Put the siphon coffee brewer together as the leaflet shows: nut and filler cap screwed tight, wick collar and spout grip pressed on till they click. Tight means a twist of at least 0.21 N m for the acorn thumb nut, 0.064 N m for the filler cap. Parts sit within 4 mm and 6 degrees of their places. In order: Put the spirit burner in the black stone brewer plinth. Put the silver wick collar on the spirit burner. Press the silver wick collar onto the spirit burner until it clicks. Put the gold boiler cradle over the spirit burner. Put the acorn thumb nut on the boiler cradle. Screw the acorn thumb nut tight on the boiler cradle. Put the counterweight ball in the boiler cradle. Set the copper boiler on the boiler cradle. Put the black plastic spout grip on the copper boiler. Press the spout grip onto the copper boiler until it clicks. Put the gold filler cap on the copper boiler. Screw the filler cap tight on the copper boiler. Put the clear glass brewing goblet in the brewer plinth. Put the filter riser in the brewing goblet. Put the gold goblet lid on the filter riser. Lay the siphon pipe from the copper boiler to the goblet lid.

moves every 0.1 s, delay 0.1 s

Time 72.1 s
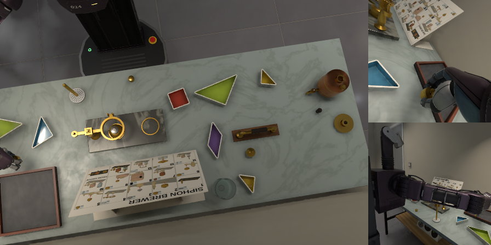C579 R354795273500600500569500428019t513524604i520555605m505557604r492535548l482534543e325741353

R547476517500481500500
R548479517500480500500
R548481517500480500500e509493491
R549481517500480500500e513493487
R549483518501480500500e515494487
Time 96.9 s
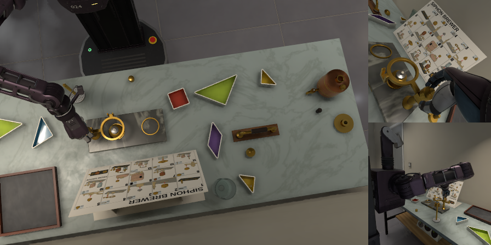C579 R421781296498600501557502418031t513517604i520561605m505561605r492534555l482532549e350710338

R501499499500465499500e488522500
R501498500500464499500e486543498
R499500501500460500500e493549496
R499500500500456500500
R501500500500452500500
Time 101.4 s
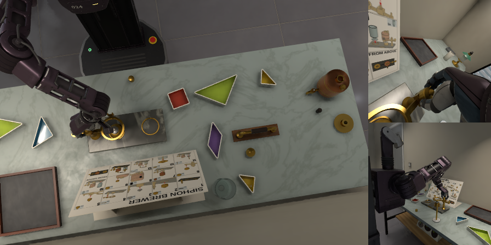C579 R421781296500600500409500458022t512521605i520555605m505556605r492536547l482535543e393702336

Rt500498499m500503500
Ri500501500
Rr500500501l500500501
Rt500499500i500501500r500497503l500499503
Rr500498505
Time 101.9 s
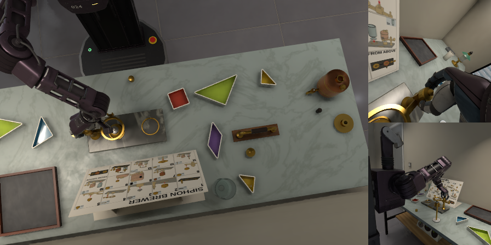C579 R421781296500600500409500458029t513518604i520560605m505560605r492536547l482535543e393702336

Rm500501500r500499503l500498504
Rr500500502l500500503
Rr500500502
R501500501500494500500l501500501
R501500501500475500500r500500502l500500501
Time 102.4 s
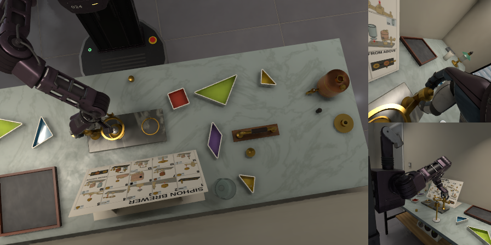C579 R421781296500600500410500457031t513517604i520561605m505561605r492534552l481534548e393702336

R500499501500457500500r500500502l500500501
R499499501500449500500l500500501e462490501
R500500502500448500500r500500502e451502498
R502500502500448499500l501499501e439519496
R501499501500448499500e433531498
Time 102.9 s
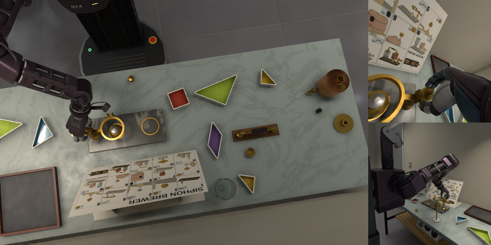C579 R421781296499600501467501406031t513517604i520561605m505561605r492534555l482534549e378699336

R499499500500448499500
R499499500500449499500e454518508
R501500501500450500500e464515508
R501500501500453500500
R500500500500458499500
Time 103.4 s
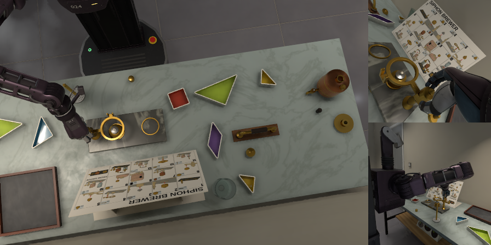C579 R421781296499600501555502417031t513517604i520561605m505561605r492534556l482533550e352710338

R500499499500463499500e489512502
R501499499500465499500e487532499
R501500500500461499500e489547497
R500500500500459500500
R500500501500455500500
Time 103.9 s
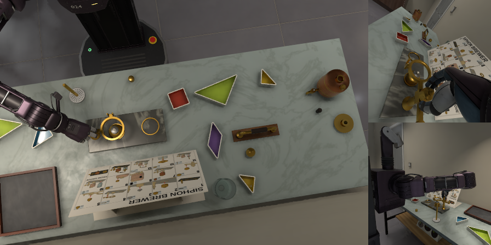C579 R420781296499600501596501472031t513517604i520561605m505561605r492534556l482533550e345721338

R501500502500451500500
R502500501500448499500e536514486
R502500501500447500500e547500485
R501499501499460500500
R501498501499480500500
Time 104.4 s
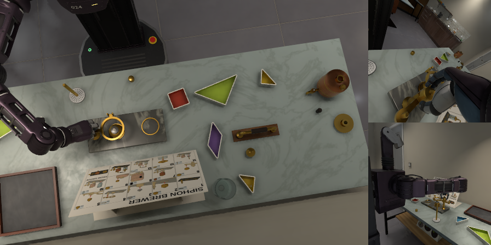C579 R421781296500600500583500556031t513517604i520561605m505561605r492534556l482533550e360731332

hold
Ri500499500m500499500
Rt500504500i500496500m500495500e503494499
hold
Rt500504500i500496500m500495500
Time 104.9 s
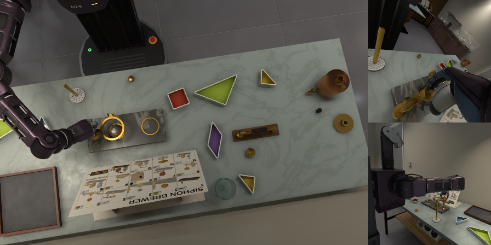C579 R420781296500600500578500563027t513519604i520559605m505559605r492534556l482533550e365730331

Rt500503500i500496500m500496500
Ri500499500m500498499
Rt500510498i499496499m500495498r500500498l500500498
Rt501516496i499493498m500492497
Rt501516495m500492497r500500497
R501500501500513500500t501517495i499491498m500490497l501500498
R501500501500533501500t501517495r500500498
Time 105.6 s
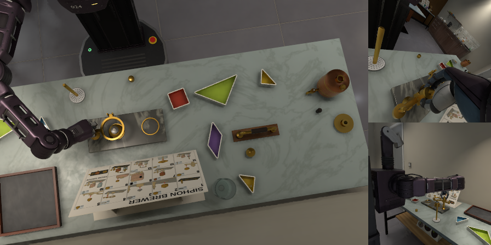C579 R421781296500600500579500562021t513523604i520556605m505556605r492533553l482533548e365729331

R500499501500548501500t501518495r500500498l501500498e459483513
R500499501499552500500t502520494i498491497m499489496r500500498l500500498
R501500501499549499500t503522493i498490497m499488495r500500498e474471513
R501500501500544499500t503522492i498489496r500500498l500500498
R501500500500540500500m500488495r500500498
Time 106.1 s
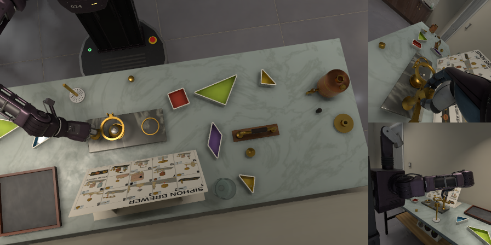C579 R421781296499600500599501484020t513523604i520555605m505555605r492533550l482533545e349720336

R501500500500534500500r500501498l500501498
R501499500500528499500e524455505
R500499500500525500500t502519494i498492498m500490496e528460505
R500500501501524500500t502516495i499494498m499491496r499501499l500501499e517479503
R500500502501531500500e495509498
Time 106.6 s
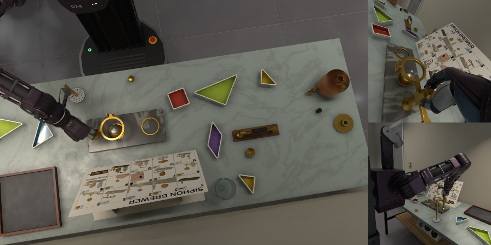C579 R421781296499600500576501436020t513523604i520555605m506556605r492534548l482534543e356699339

R500500501500542500500i499493498e485532492
R499499499499551500500t503516495i498492498m500488496r500501499e496537488
R499499499499553500500t502519493i498490497m500487495
R500499500500553500500t501521493i498489497r500501500e534503489
R500499501500553501500r500501500e546490492
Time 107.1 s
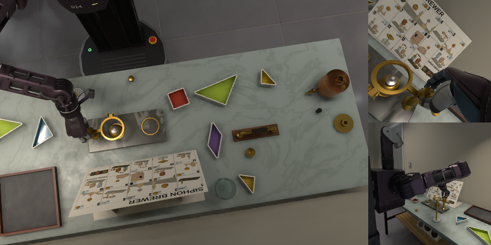C579 R421781296500600501507501400019t515523604i520555605m505555605r492535547l482535543e357709336

R500500501500552501500t500522492e556479498
R499499501500552501500t499518494i498492497m500490496e559479502
R499499501500553501500t499516495i499493498m500491497e556486505
R499499501500552500500m500492497e549496505
R500498502499539500500t500508498i499497499m500496498e535500504
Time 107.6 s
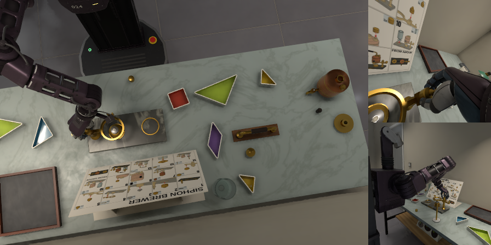C579 R421782296500600501423501436019t514523604i520554605m505555605r492536547l482535543e384702335

R500499502499518500500t501500500i500501500m499500500
R499499502500504500500t502498500i500503500m500502500
Rt502496500i500505500m500504500
hold
Rt500498500i500503500
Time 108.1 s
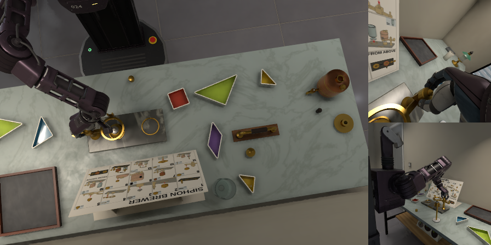C579 R420781296501600500409501458027t515519604i520558605m505558605r492536547l482535543e392702336

Ri500502500m500502500r500500501l500500501
Rt499499500r500499504l500499503
Rr500499503l500498505
Rt498500500r500498505
Rr500500503l500500503
Rr500501503l500500502
